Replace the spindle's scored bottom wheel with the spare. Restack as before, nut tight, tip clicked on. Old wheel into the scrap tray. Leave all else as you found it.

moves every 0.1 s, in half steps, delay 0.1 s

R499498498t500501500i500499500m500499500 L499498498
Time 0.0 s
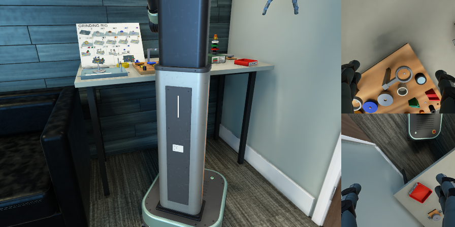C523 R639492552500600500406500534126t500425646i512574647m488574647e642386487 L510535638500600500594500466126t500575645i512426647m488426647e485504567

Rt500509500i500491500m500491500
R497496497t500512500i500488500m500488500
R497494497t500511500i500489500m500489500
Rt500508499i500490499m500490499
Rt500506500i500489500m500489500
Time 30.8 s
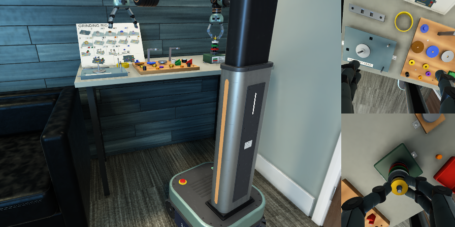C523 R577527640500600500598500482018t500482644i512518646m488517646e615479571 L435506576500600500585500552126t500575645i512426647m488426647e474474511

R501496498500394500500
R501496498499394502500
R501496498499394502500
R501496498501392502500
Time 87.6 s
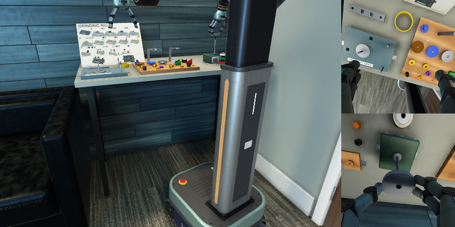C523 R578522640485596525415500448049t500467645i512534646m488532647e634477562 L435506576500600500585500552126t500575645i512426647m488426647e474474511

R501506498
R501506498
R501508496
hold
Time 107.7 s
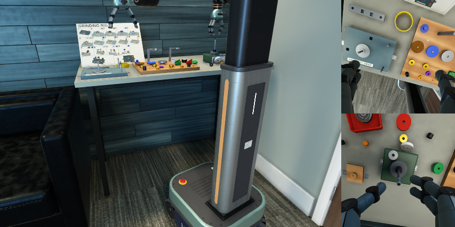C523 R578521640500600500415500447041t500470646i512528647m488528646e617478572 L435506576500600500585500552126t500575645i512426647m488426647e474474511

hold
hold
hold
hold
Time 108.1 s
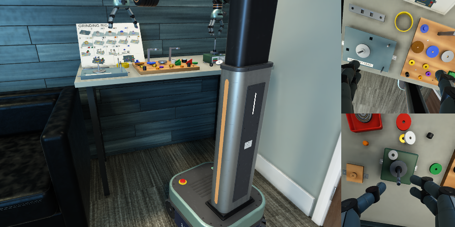C523 R578521640500600500415500447041t500470646i512528647m488528646e617478572 L435506576500600500585500552126t500575645i512426647m488426647e474474511

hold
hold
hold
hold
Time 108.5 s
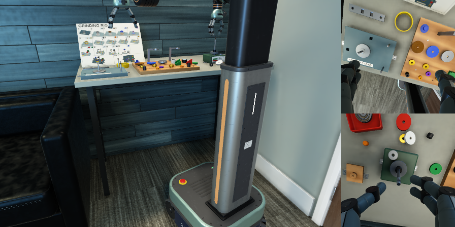C523 R578521640500600500415500447041t500470646i512528647m488528646e617478572 L435506576500600500585500552126t500575645i512426647m488426647e474474511

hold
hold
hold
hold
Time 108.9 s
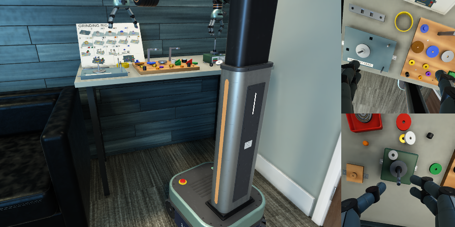C523 R578521640500600500415500447041t500470646i512528647m488528646e617478572 L435506576500600500585500552126t500575645i512426647m488426647e474474511

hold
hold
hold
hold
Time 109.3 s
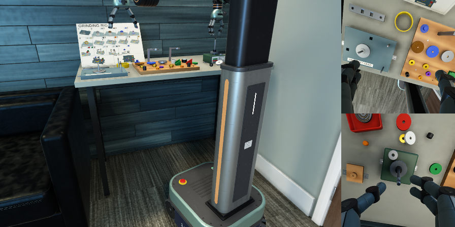C523 R578521640500600500415500447041t500470646i512528647m488528646e617478572 L435506576500600500585500552126t500575645i512426647m488426647e474474511

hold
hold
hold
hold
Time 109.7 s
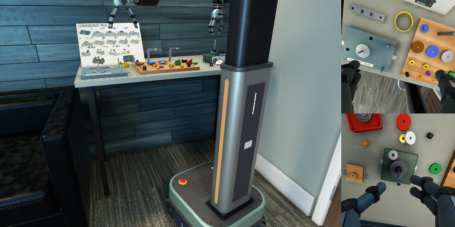C523 R578521640500600500415500447041t500470646i512528647m488528646e617478572 L435506576500600500585500552126t500575645i512426647m488426647e474474511

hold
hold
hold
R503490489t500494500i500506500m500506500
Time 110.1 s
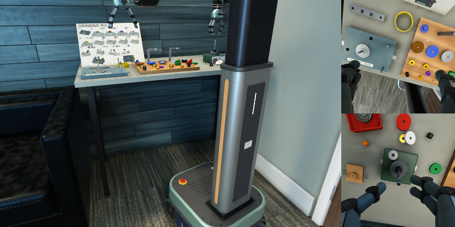C523 R578521640500600500415500447041t500470646i512528647m488528646e617478572 L435506576500600500585500552126t500575645i512426647m488426647e474474511

R509484478t500488500i500513500m500513500
R520494456
R528508433
R533518418i500503500
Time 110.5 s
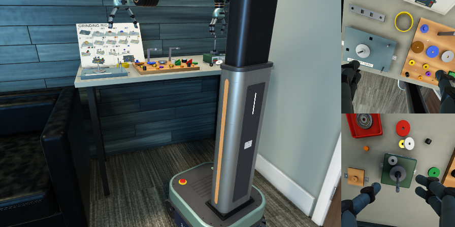C523 R581520634500600500415500447062t500460646i512539647m488539646e622478569 L434506576500600500585500552126t500575645i512426647m488426647e474474511

R537520413
R537520411
R537520411
R535520412
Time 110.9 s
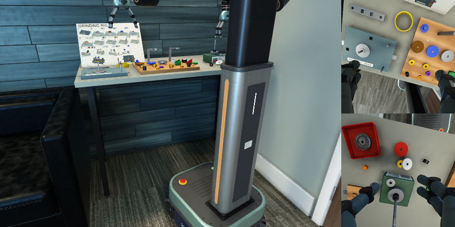C523 R588525616500600501415501447065t500459646i512541647m488541646e638476557 L435506576500600500585500552126t500575645i512426647m488426647e474474511

R534520416
R527514433
R519510451
R509504478
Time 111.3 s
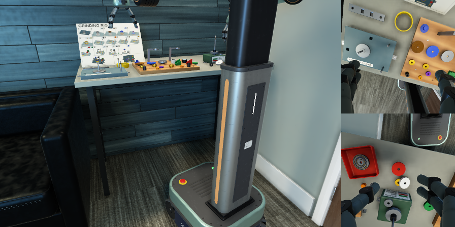C523 R595528600500600501415501447065t500459646i512541647m488541646e653469547 L435506576500600500585500552126t500575645i512426647m488426647e474474512

R502500492
hold
hold
R500514500
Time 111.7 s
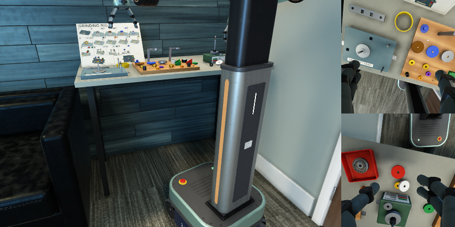C523 R595529599500600500415500447065t500459646i512541647m488541646e655467546 L435506576500600500585500552126t500575645i512426647m488426647e474474512

R497534503
R495554509
R492570512
R490576514
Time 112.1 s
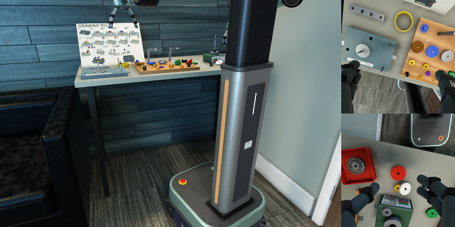C523 R595538600500600500415500447065t500459646i512541647m488541646e650472543 L435506576500600500585500552126t500575645i512426647m488426647e474474512

R490576512500500500500
R493560508
R496540505
R499518502
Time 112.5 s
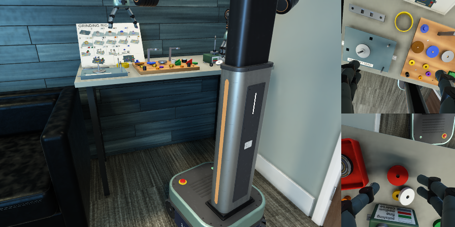C523 R593553603500600499415500447065t500459646i512541647m488541646e638480539 L434506576500600500585500552126t500575645i512426647m488426647e474474512

R500504500
hold
hold
R501516498
R501534498
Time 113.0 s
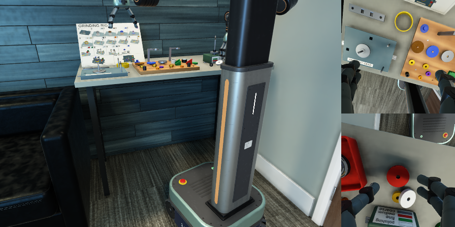C523 R593555603500600500415500447065t500459646i512541647m488541646e637481539 L435506576500600500585500552126t500575645i512426647m488426647e474474511

R501540498
R501536498
R501526498
R501514498
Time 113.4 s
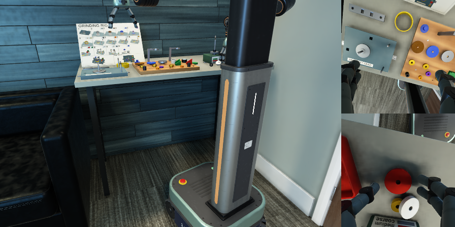C523 R593563603500600500415500447065t500459646i512541647m488541646e633483538 L435506576500600500585500552126t500575645i512426647m488426647e474474512

R501510498
R501508498
hold
R501500498
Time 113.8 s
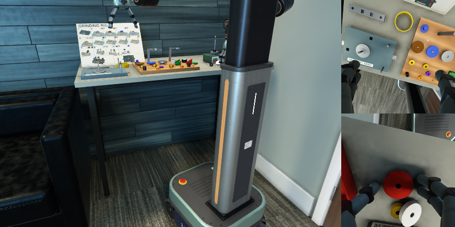C523 R593566603500600500415500447065t500459646i512541647m488541646e631484538 L435506576500600500585500552126t500575645i512426647m488426647e474474512

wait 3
Rt500504500i500496500m500496500
Rt500505500i500495500m500495500
Rt500505500m500495500
Rt500505500i500495500m500495500
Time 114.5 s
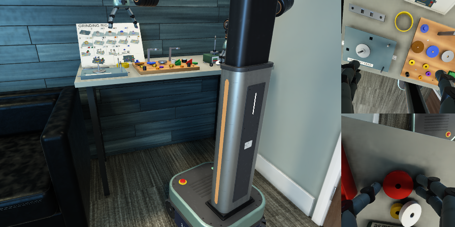C523 R593566603500600500415500447059t500462646i512539646m488537646e631484538 L435506576500600500585500552126t500575645i512426647m488426647e474474512

Rt500505500i500495500m500495500
Rt500505500i500495500m500495500
Rt500506500i500495500m500495500
Ri500495500m500495500
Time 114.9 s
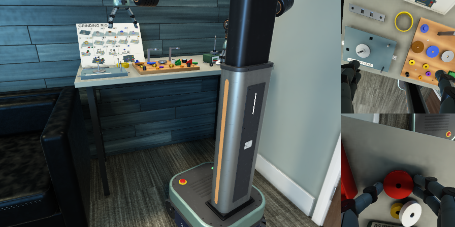C523 R593566604500600500415500447050t500466646i512534647m488533646e631484538 L435506576500600500585500552126t500575645i512426647m488426647e474474512

Rt500500499i500495500m500501500
Rt500502499i500499500m500499500
Rt500507498i500497499m500496499
Rt500513498i500494499m500492499
Rt500516496i500491498m500489498
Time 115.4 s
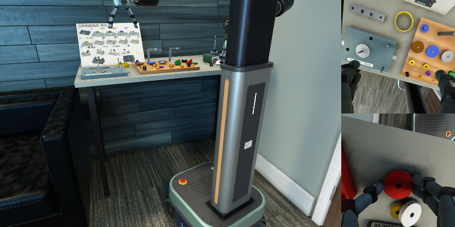C523 R593566604500600500415500447048t500467645i512532646m488532646e631484538 L435506576500600500585500552126t500575645i512426647m488426647e474474512

Rt500514497i500490498
Rm500488498
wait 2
R501494498
R501488498
R501484498
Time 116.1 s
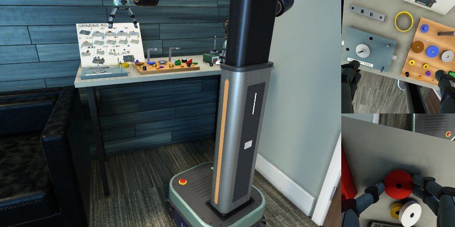C523 R593565603500600500415500447046t500469645i512532646m488532646e631484538 L435506576500600500585500552126t500575645i512426647m488426647e474474512

R501484498
R501488498
hold
hold
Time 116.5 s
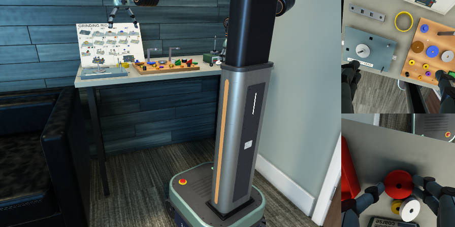C523 R593563603500600500415500447046t500469645i512532646m488532646e633483538 L435506576500600500585500552126t500575645i512426647m488426647e474474512

hold
hold
hold
R498498499
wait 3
R501490498
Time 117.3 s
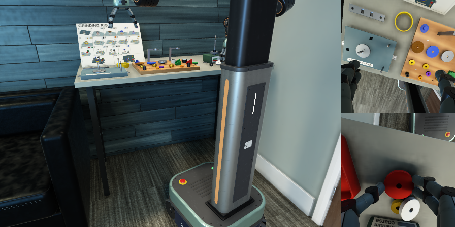C523 R593563604500600500415500447046t500469645i512532646m488532646e633483538 L435506576500600500585500552126t500575645i512426647m488426647e474474512

R501480498
R499460502
R497438510
R489422528503500503500
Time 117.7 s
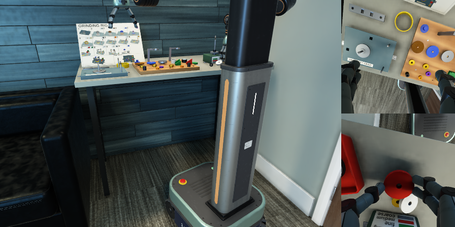C523 R592557604500600500415500447046t500469645i512532646m488532646e634482538 L435506576500600500585500552126t500575645i512426647m488426647e474474512

R483418543507500504500
R478414554509500505500
R475416555507500504500
R474412559507500504500
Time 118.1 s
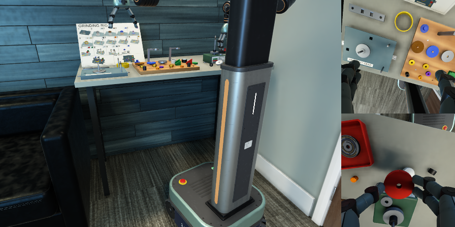C523 R589540614497600505415500447046t500469645i512532646m488532646e638479546 L435506576500600500585500552126t500575645i512426647m488426647e474474512

R476414558507500504500
R476420560507500504500
R475428563
R473452569495502496500
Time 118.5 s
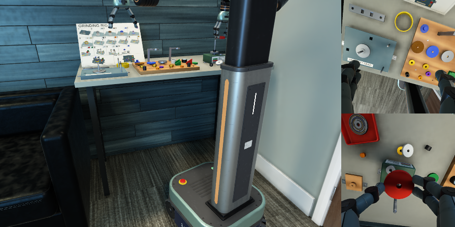C523 R583522628494599510415500447046t500469645i512532646m488532646e637477559 L435506576500600500585500552126t500575645i512426647m488426647e474474511

R471478569486500492500
R475500549484500491500
R484510524492500493500
R496508505497500497500
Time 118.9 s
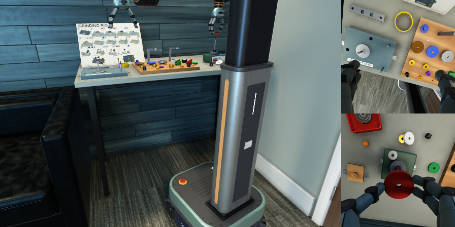C523 R578519640499600500415499448046t500469645i512532646m488532646e619477572 L434506576500600500585500552126t500575645i512426647m488426647e474474511

hold
R504496495502500501500
hold
hold
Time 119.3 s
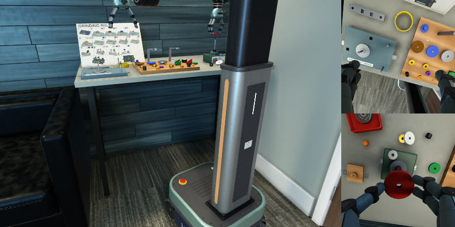C523 R578520640500600500415500448046t500469645i512532646m488532646e617477573 L435506575500600500585500552126t500575645i512426647m488426647e474474511

R498502499
R499504498
R501506496
R501506496
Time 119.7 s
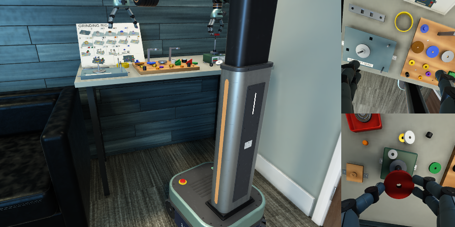C523 R578521641500600500415500448046t500469645i512532646m488532646e617478572 L434506576500600500585500552126t500575645i512426647m488426647e474474511

R501506496
R501508496
R501508498
R499506498
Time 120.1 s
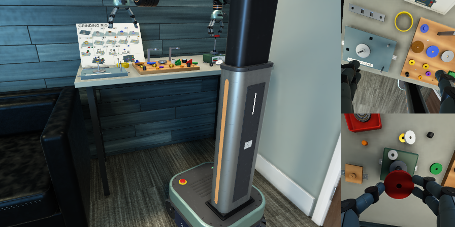C523 R578523640500600500415500448046t500469645i512532646m488532646e617478572 L435506576500600500585500552126t500575645i512426647m488426647e474474511

R499502498
hold
hold
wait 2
R501518498
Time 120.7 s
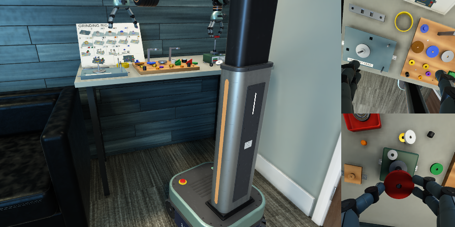C523 R578524640500600500415500448046t500469645i512532646m488532646e616478572 L435506576500600500585500552126t500575645i512426647m488426647e474474511

R501540498
R501560496
R501566498
R501560498
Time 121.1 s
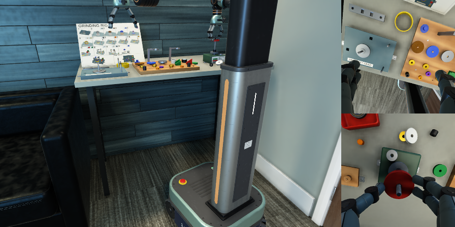C523 R578531641500600500415500448046t500469645i512532646m488532646e615479570 L435506576500600500585500552126t500575645i512426647m488426647e474474511

R501548498
R501528496
R501514496
R501508498
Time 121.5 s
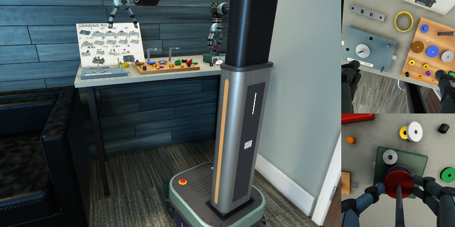C523 R578542640500600500415500448046t500469645i512532646m488532646e613481568 L435506576500600500585500552126t500575645i512426647m488426647e474474511

R501508498t500510498i500492498m500491498
Rt500503500i500497500m500497500
Rt500499500i500501500m500501500
Rt500498500i500502500m500502500
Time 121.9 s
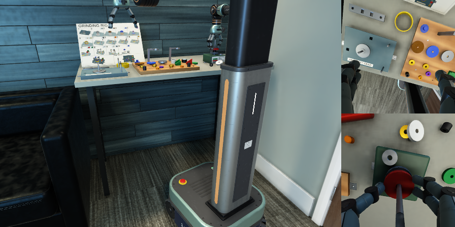C523 R578544640500600500415500448047t500468646i512532646m488532647e612481568 L435506576500600500585500552126t500575645i512426647m488426647e474474511

Rt500497500i500504500m500503500
Rt500496500i500505500m500504500
Rt500492500i500508500m500508500
Ri500506500m500506500
hold
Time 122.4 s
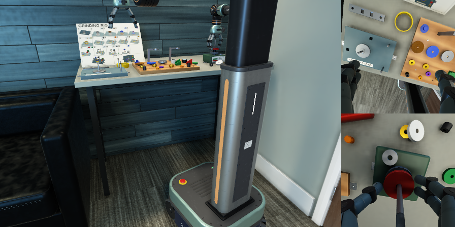C523 R578544641500600500415500448057t500463646i512537646m488537647e612481568 L435506576500600500585500552126t500575645i512426647m488426647e474474511

hold
hold
hold
R499484498
R499466498t500496500i500504500m500504500
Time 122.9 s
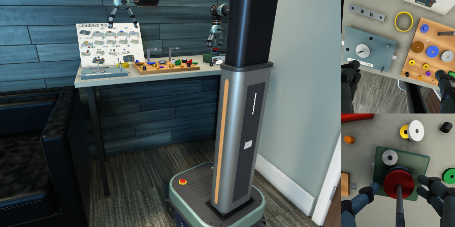C523 R578544640500600500415500448065t500458646i512541646m488540646e612481568 L435506576500600500585500552126t500575645i512426647m488426647e474474511

R501440498t500487500i500512500m500513500
R501418496t500480500i500520500m500520500
R501404496t500475500i500525500m500525500
R501404498t500479500i500521500m500521500
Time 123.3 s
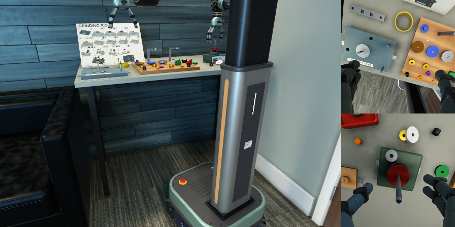C523 R578530640500600500415500448096t500443646i512556647m488556647e615480569 L435506576500600500585500552126t500575645i512426647m488426647e474474511

R501420498i500514500m500514500
R499444498t500494499
R501470498i500502500m500502500
hold
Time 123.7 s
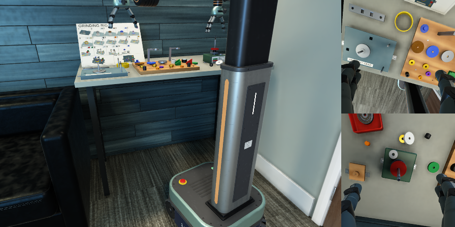C523 R578516640500600500415500448126t500426646i512574647m488574647e618477573 L435506576500600500585500552126t500575645i512426647m488426647e474474511

hold
hold
B498500499
B491501497
B482503494
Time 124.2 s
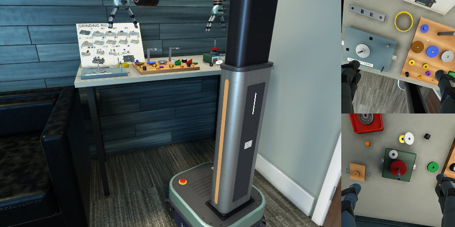C523 R578515640500600500415500448126t500425645i512574647m488574647e618476574 L435506576500600500585500552126t500575645i512426647m488426647e474474511

B472505491
B462506487
B454508484
B448509482
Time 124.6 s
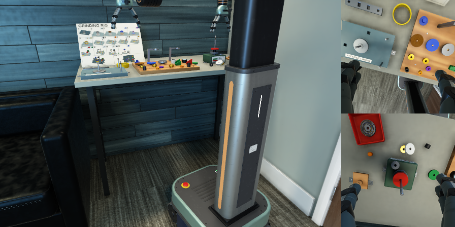C523 R586516630500600500413500450126t500425645i512574647m488574647e625476561 L441506569500600500587500550126t500575645i512426647m488426647e479475503

B442510480
B438510479
B435511478
B431512476
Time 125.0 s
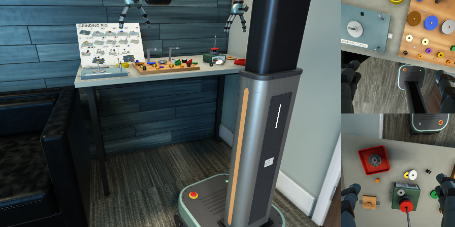C523 R604515604500600500411500455126t500425645i512574647m488574647e638476535 L455506552500600500589500545126t500575645i512426647m488426647e489474485

B431512476
B432512476
B435512477
B438511479
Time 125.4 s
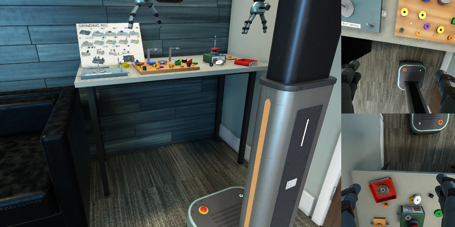C523 R623515573500600500408500462126t500425645i512574647m488574647e651476501 L471506531500600500592500538126t500575645i512426647m488426647e499474462

B443509481
B450508483
B458507485
B465506488
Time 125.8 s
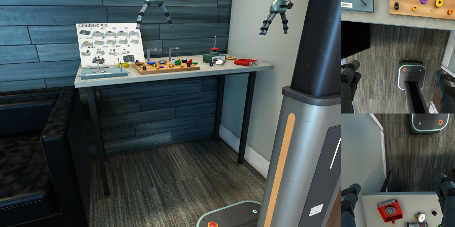C523 R636515545500600500406500467126t500425645i512574647m488574647e661476473 L482506513500600500595500533126t500575645i512426647m488426647e507474442

B474504491
B484503494
hold
hold
